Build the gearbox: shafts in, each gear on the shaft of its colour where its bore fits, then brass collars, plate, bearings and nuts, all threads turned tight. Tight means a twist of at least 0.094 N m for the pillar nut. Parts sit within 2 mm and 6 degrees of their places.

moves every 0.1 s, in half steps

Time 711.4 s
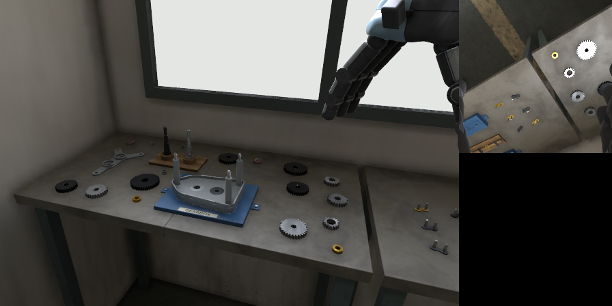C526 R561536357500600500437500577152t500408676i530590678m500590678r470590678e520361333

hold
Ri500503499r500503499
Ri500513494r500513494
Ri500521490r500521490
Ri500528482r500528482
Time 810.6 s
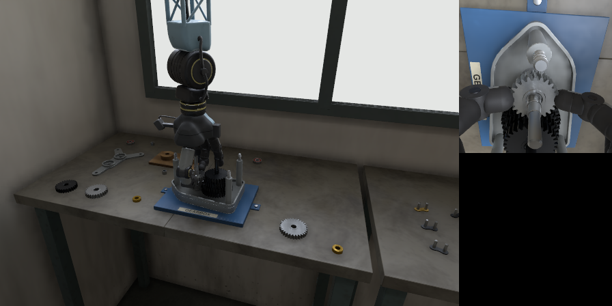C526 R480601427501600503528497596040t500466658i530600675m500530660r470600675e475417411

Rt500499500m500501500
Rt500499500
Rt500499500
Rt500499500m500501500
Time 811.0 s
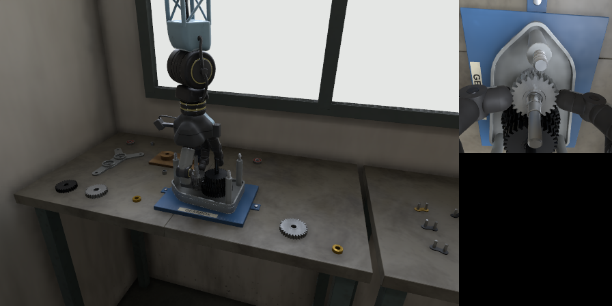C526 R480601427501600503528497596044t500464658i530600675m500531661r470600675e475417411

Rt500496502m500504500
Rt500495502m500505499
Rt500496502m500503500
Rt500499500i500511493m500502501r500511493
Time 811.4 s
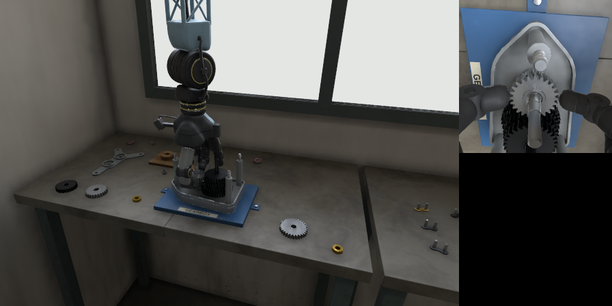C526 R480601427501600503528497596051t500461660i530600675m500535660r470600675e475417411

R497486500t500498504i500517488m500503506r500518488
R490464499t500500504i500519487m500503506r500519487
R477438501i500515489r500515489
R460420502500502500500i500510493r500509493
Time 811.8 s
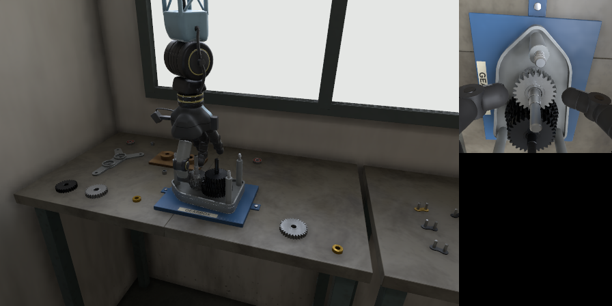C526 R478594427501600503528497596057t500459664i530619662m500539666r470619662e473410410

R442418504500504500500r500506495
R427428503499504499500i500503498
R414458505497504500500t500499500
R404496507499504501500t500499500
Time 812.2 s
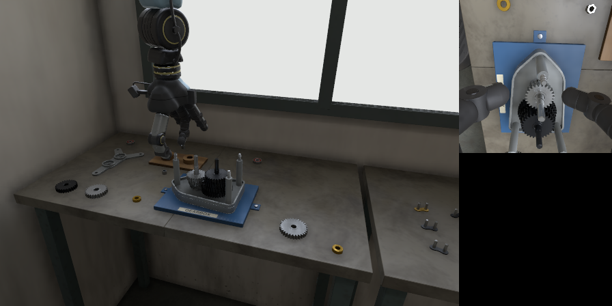C526 R466581427501600503530497595056t500460665i530623658m500539667r470624658e457397408

R401530504499504501500
R403544506500504500500
R403548506
R404548507500502500500
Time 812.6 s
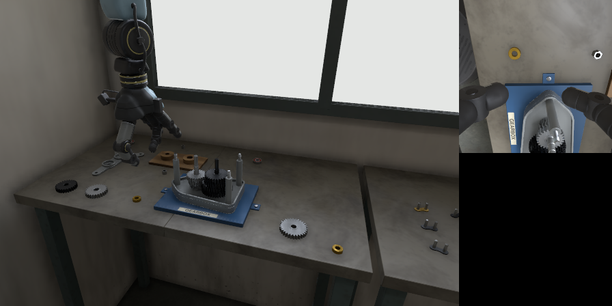C526 R444588429501600502533497594057t500459665i530624657m500539667r470624657e442403413

R407550504500504500500
R407552504500504500500
R405550506500504500500
R408550506
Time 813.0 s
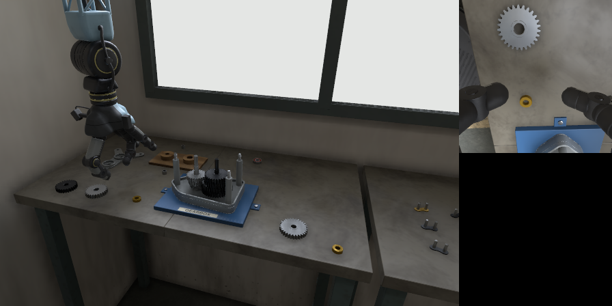C526 R427597430501600502535498594057t500459665i530624657m500539667r470624657e424414416

R420544505500502500500
R438534503
R462520503503502500500
R483508501
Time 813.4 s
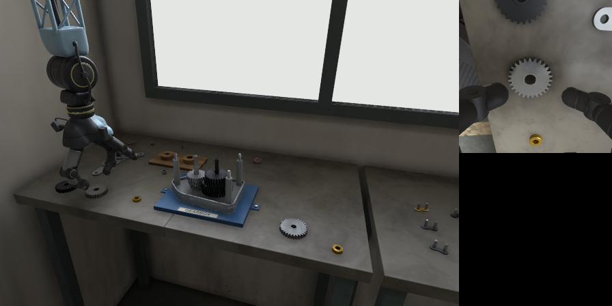C526 R412605430501600501537498593057t500459665i530624657m500539667r470624657e411421415

hold
hold
hold
R501514496
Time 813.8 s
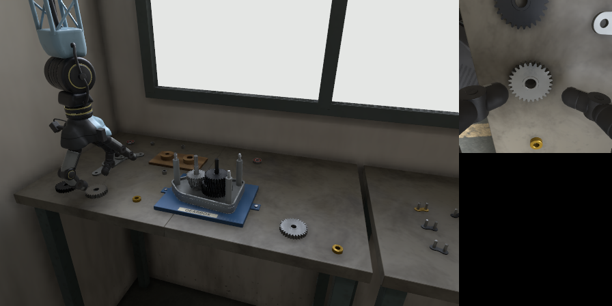C526 R411606431501600502537497593057t500459665i530624657m500539667r470624657e411421416

R502530491
R502536491
R501532499
R501528499
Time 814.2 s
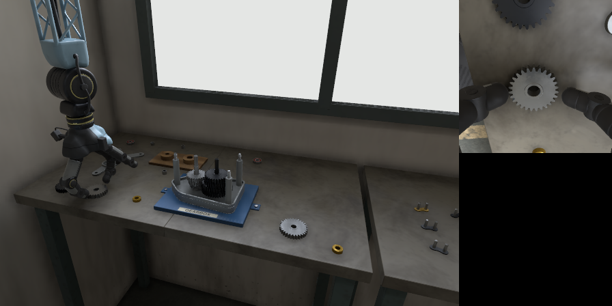C526 R411612430501600502537498593057t500459665i530624657m500539667r470624657e413427417

R501526499
R500518500
Rt500503496m500496495
R501514501t500504495m500495494
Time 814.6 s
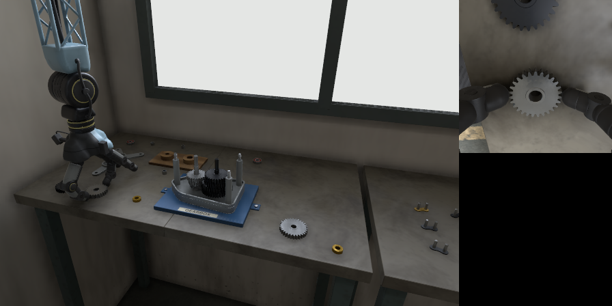C526 R411614429500600501537499593055t500460662i530624657m500538666r470624657e413429417

hold
Rt500503498m500501500
Rt500500504m500498500
Rt500503504i500495504m500491498r500497502
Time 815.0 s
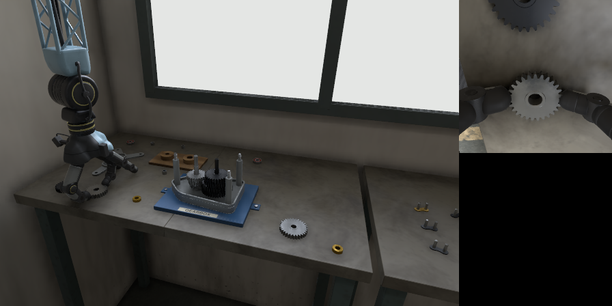C526 R411615429501600502537498593049t500463657i530624657m500535661r470624657e413431418

Rt500508503i500493506m500486496r500493506
Rt500509501i500492506m500484495r500492507
R503502503t500510499i500492506m500483493r500492506
R503498503t500511494i500492506r500492506
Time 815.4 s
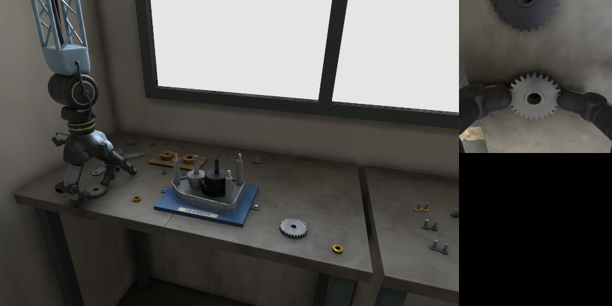C526 R411615429501600502537498593046t500463660i530616664m500532661r470617664e413430418

R503494503t500512494i500492505r500492506
R500486500t500512493i500492505r500492505
R499484499500500500500i500492505r500492505
Rt500511495i500492505r500496502
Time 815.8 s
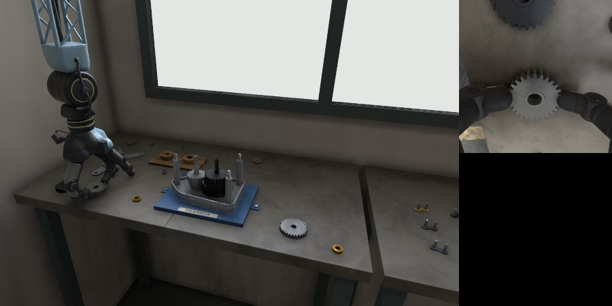C526 R411613429501600502537498593045t500464658i530607670m500532661r470607671e413428417

Ri500492505r500495503
R501498501i500491504r500495503
Ri500493504r500494503
R501494499
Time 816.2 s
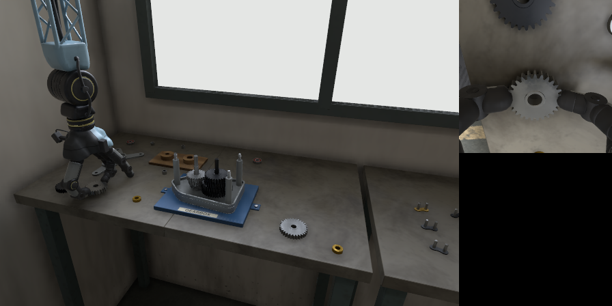C526 R411613430501600502537498593045t500464658i530599674m500533661r470602673e413428417

R504486498
R511474499i500497501r500497501
R523466499
R537464496r500496501
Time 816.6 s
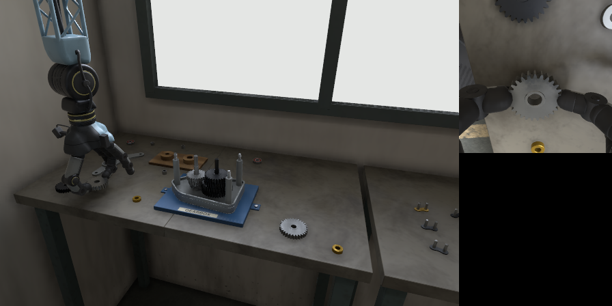C526 R412609430501600502537498593045t500464658i530595676m500533661r470598675e415424417

R558456496500498500500
R576446497500496500500
R590440496
R593440493499496501500
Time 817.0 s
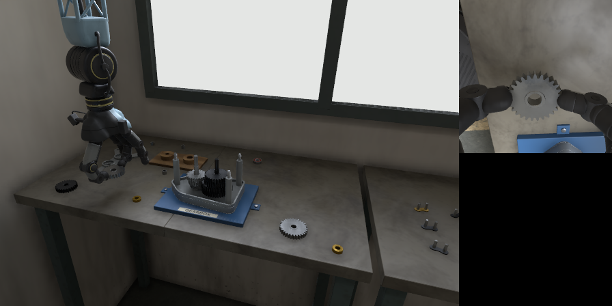C526 R427598429501600503535497593045t500464658i530594676m500533661r470594676e429414416

R593440493
R592440494499496499500
R593440496499496499500
R595442494
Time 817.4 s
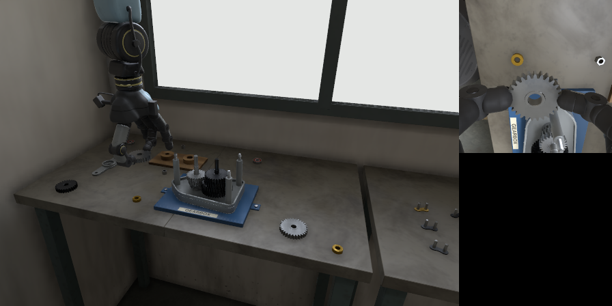C526 R444588428501600502533497594045t500464658i530594676m500533661r470594676e444402412

R599450496500498500500
R602460495500496500500
R603484494e569490484
R602506495500496500500
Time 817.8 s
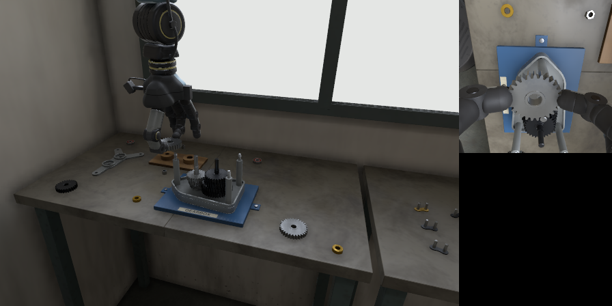C526 R467578427501600502530497595045t500464658i530594676m500533661r470594676e459395408

R582520494
R559518497
R528508499
R508502500
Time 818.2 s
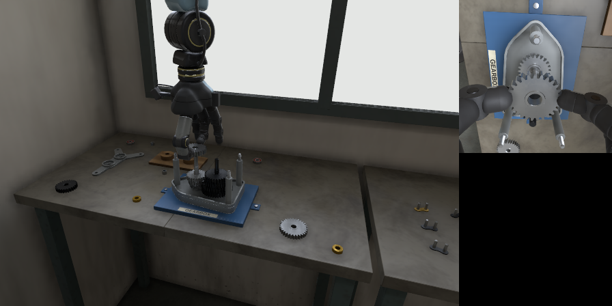C526 R480582426500600502529498596045t500464658i530594676m500533661r470594676e469399407

hold
hold
hold
R500508497501510499500
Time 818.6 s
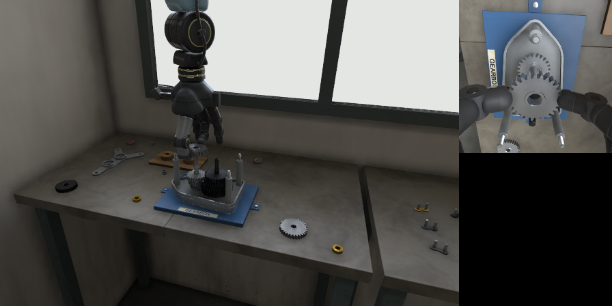C526 R480582427501600502529498596045t500464658i530594676m500533661r470594676e469399407

R500518497501520499500
R500538497
R501550501500506500500
R500554500
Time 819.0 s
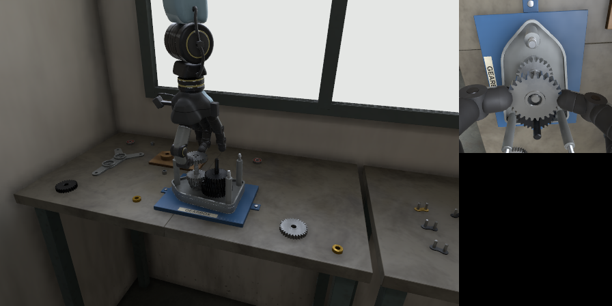C526 R480587426501600503538497593045t500464658i530594676m500533661r470595676e471405409

R500544500
R499534499
R499528499
R500516500
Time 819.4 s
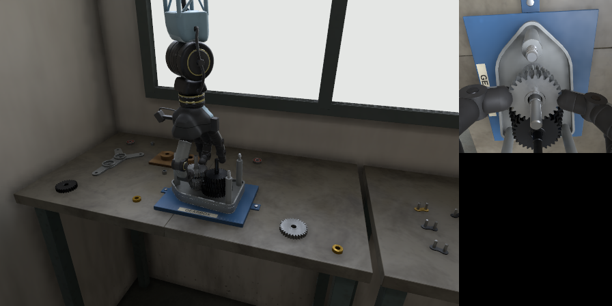C526 R480597426501600502538497592045t500464658i530594676m500533661r470595676e473413411

hold
hold
hold
hold
R500500500t500508499i500502499m500487498r500502500
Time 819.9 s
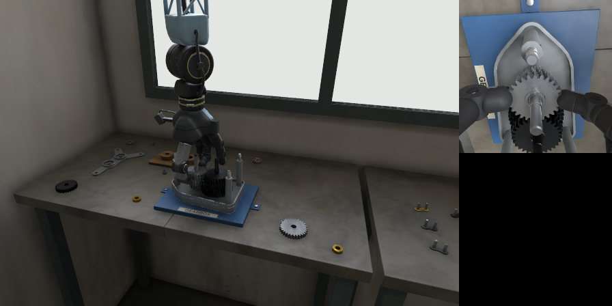C526 R480598426501600503538497592045t500464658i530594676m500533661r470595676e474414411

Rt500498509i500510495m500501510r500509496
Rt500471521i500520489m500528520r500519489
Rt500449518i500521487m500551516r500523485
Rt500451510i500516489m500552507r500521485
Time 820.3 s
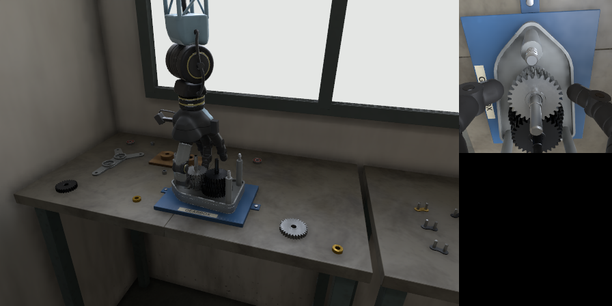C526 R480598426501600503538497592071t500452673i530607670m500547676r470606670e474414411

Rt500467500i500514489r500514489
Ri500509493r500507495
Rt500493498i500506495m500504499r500503498
Rr500501499
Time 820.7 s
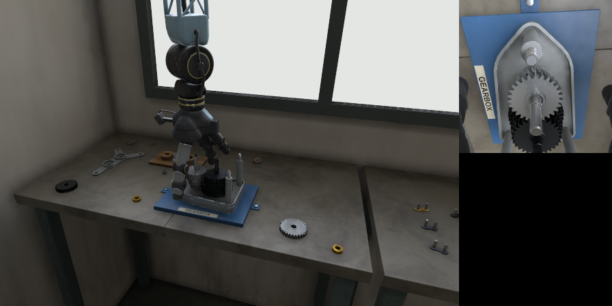C526 R480598426501600503538497592152t500409677i530624658m500590678r470625657e474414411

R501494499
R501486499r500502498
R507476495t500503500m500497500r500504497
R512470492t500507500m500493500
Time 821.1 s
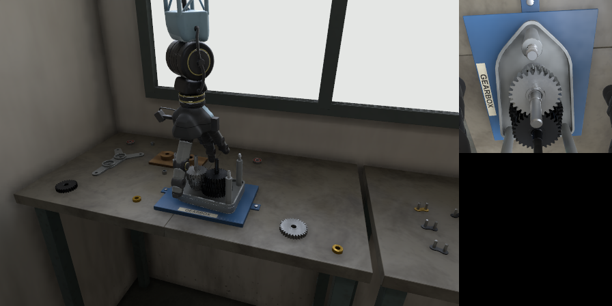C526 R480595426501600503538497592152t500408676i530624657m500590678r470622660e474411410

R522464488t500510500m500490500
R529460483t500510499m500490499
R532460480500498500500t500509499m500490499
R534460480t500508500m500490500
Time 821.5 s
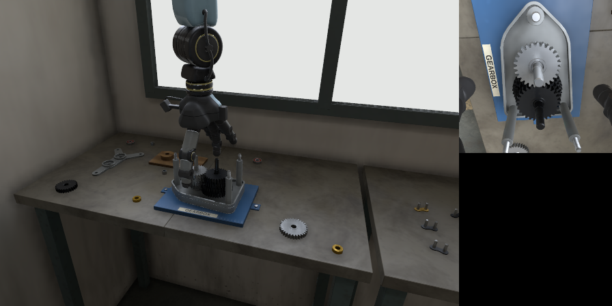C526 R485588423502600503538497593134t500420676i530624657m500577678r470625657e477404406

R536462479500498500500t500507500m500489500
R536462479t500507500m500489500
R537464477499498501500t500507499m500488500
R539466478t500507499m500488500
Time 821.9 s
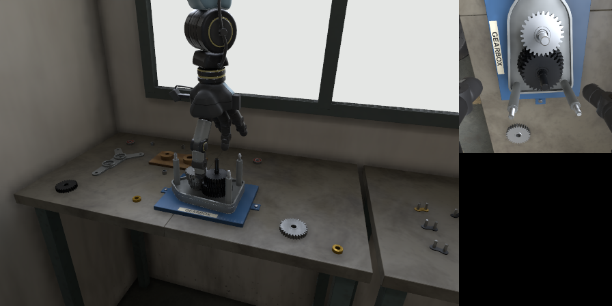C526 R493580419501600503536497593113t500428676i530624657m500564678r470625657e483396401

R540470477t500507499m500488500
R541474475500498500500t500508500m500488500
R544484473t500509500m500488500
R547494472500498500500t500509500m500495500
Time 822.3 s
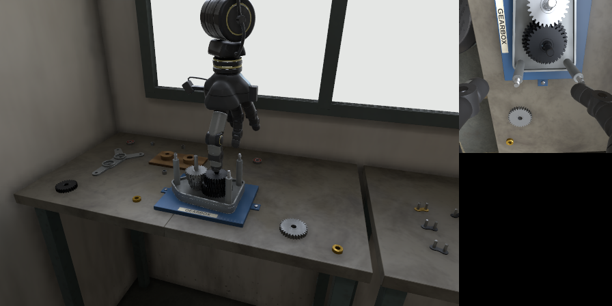C526 R501575414501600503535497594091t500436676i530624657m500550678r470625657e489392395

R547508472497498500500t500510500m500495500
R546518474t500510500m500497500
R541524476500498500500t500510500
R543526477500498500500t500509500m500498500
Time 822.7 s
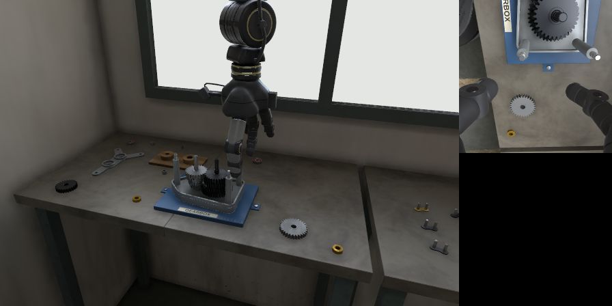C526 R511578409501600502534498594076t500446676i530624657m500545678r470625657e497394392

R541530476500498500500t500501500m500496500r500499500
R539532476500498500500t500505500i500496504m500488499r500496503
R539534478t500502500i500501500m500499500r500501500
R539534478500498500500t500503500i500501500m500499500r500501499
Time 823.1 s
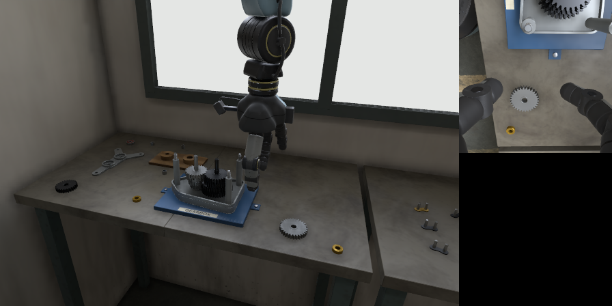C526 R519584404501600502532498595064t500451676i530623658m500538678r470622658e506400389

R539534478t500503500m500506500r500502498
R536534479500498500500m500504500
R537534477500498500500
R537536477t500501500
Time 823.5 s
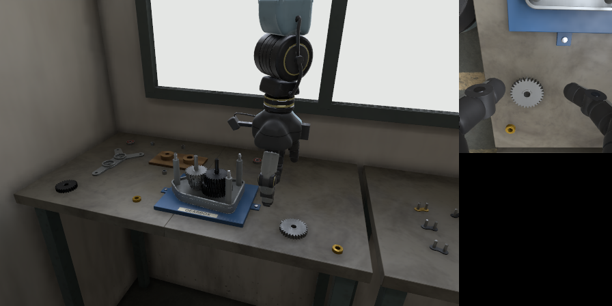C526 R526591400500600502531498595067t500453676i530625657m500543678r470624657e514407386

R537534477501498499500
R536534479500498500500
R533530482500498500500
R529528483500498500500
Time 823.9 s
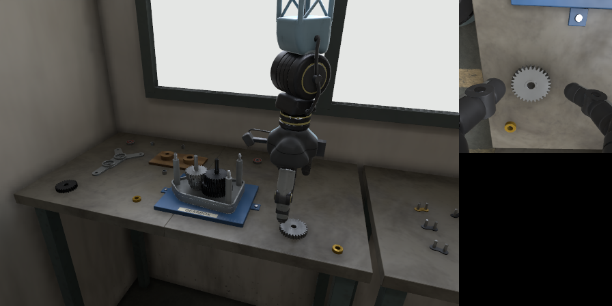C526 R534598395500600501530499595067t500454676i530625657m500544678r470624657e521414382

R522522488
R517514491
R510508492
hold
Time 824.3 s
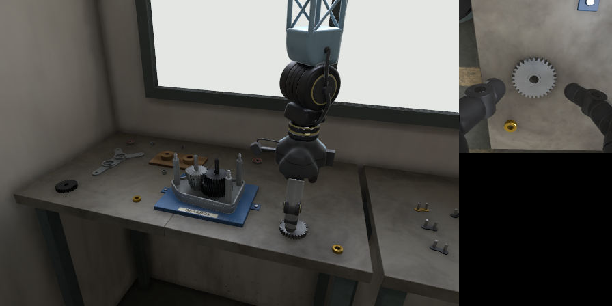C526 R537602393500600502529498596067t500454676i530625657m500544678r470624657e525418380

hold
hold
R503518500
R506536500
R504546498
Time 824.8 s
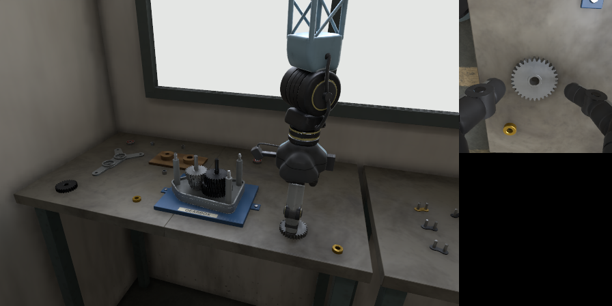C526 R538605393500600502529498596067t500454676i530625657m500544678r470624657e526421380

R503540500
R500536500
R500532500
R500526500t500501500m500498500
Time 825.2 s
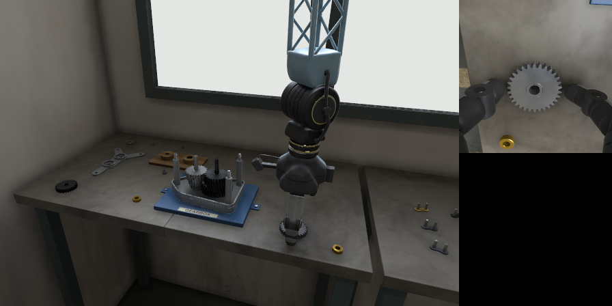C526 R538611393500600501529499596066t500453675i530625657m500543677r470624657e526427382

R500526500t500505501m500496501
hold
Rt500505501
Rm500496501
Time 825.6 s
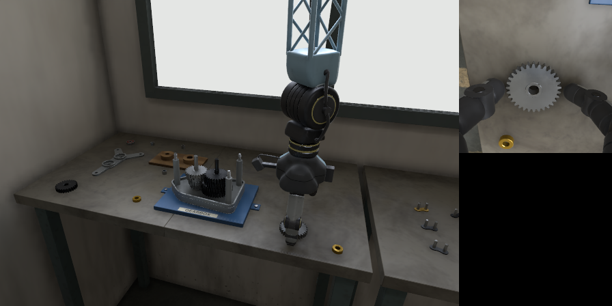C526 R538611393500600500529500596066t500453675i530625657m500543677r470624657e525427382

hold
Rt500500501
hold
hold
Rm500496501
R498526496
Rm500496501
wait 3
Rt500501500m500500501
Rt500508499i500497503m500489499r500499502
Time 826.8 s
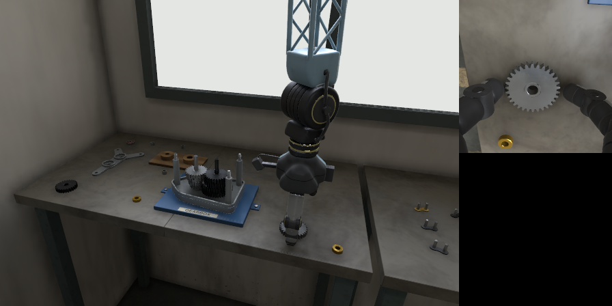C526 R539611394500600500529500596066t500452675i530625657m500542677r470624657e525427382

Rt500516498i500493506m500477496r500496504
R498524496t500522497m500468493r500493506
R499514499t500522497i500492506m500472493r500493506
R500502500t500523496i500492506m500475493r500492506
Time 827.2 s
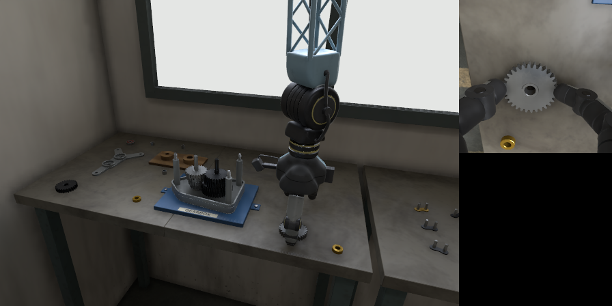C526 R538611393500600499530501595052t500455674i530618663m500531675r470619662e525428383

R500492500t500524496i500492506r500492506
R501484501i500492505m500474492r500492506
R499484501t500521496i500492505m500472491r500492505
Ri500492505m500470490r500492505
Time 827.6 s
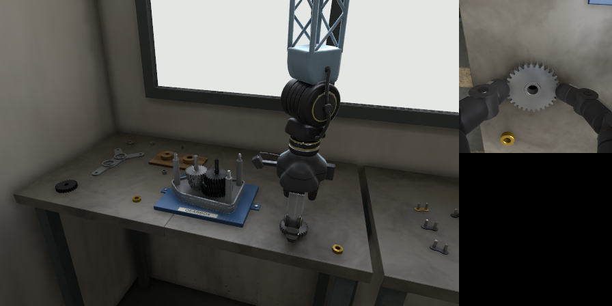C526 R539609393501600501529498596052t500458675i530608670m500533677r470610668e526425381

R499496499i500492505r500492505
Rt500520496i500492504r500492505
Ri500495502r500492504
R497492500i500497501r500495503
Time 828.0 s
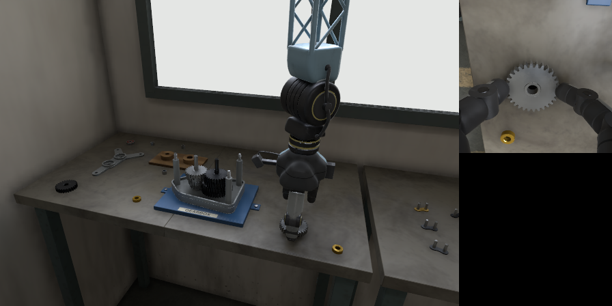C526 R538608393501600502529498596052t500458675i530599675m500533677r470601674e526425380

R494480503i500496502r500497501
R489468506r500497501
R481462512
R467452521r500497501
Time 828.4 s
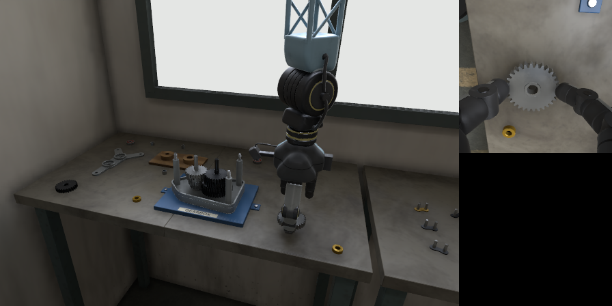C526 R536603394501600502529498596052t500458675i530595676m500533677r470596676e524419381

R448438531
R435426538
R430422541
R430424541
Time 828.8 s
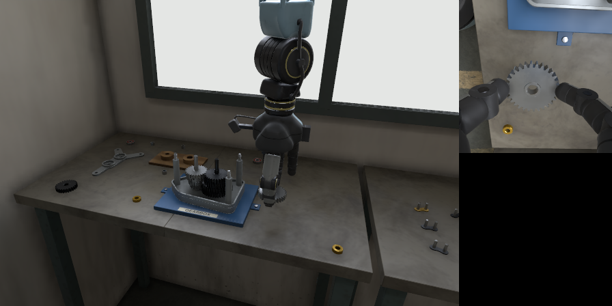C526 R524590401501600502529498596052t500458675i530595677m500533677r470595676e512406387

R428426543
R424432544
R417440549e401446534
R412460552e398466540
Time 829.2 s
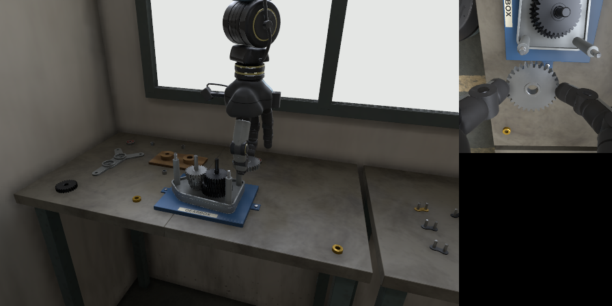C526 R509576410501600502529498596052t500458675i530595677m500533677r470595676e495393392

R408486554
R406506555
R406516555
R417516549
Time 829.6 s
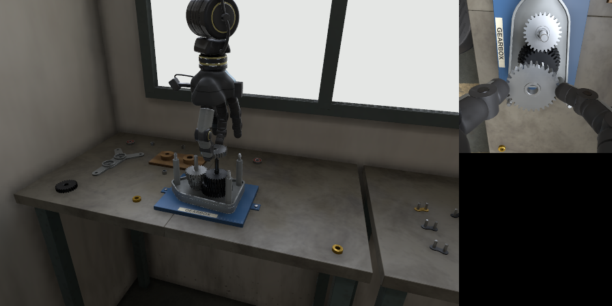C526 R490575422500600502529498596052t500458675i530595677m500533677r470595676e476392401

R434512537
R461506524
R483502509
hold
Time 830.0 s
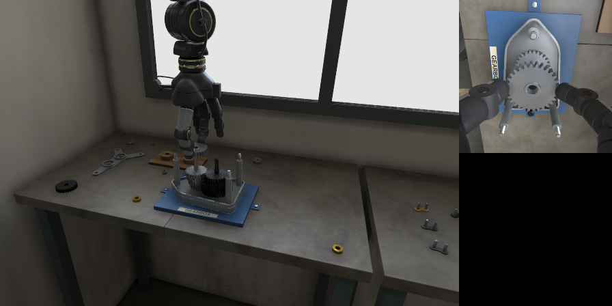C526 R480577427501600502529498596052t500458675i530595677m500533677r470595676e466395406

hold
hold
R501508499
R501518499
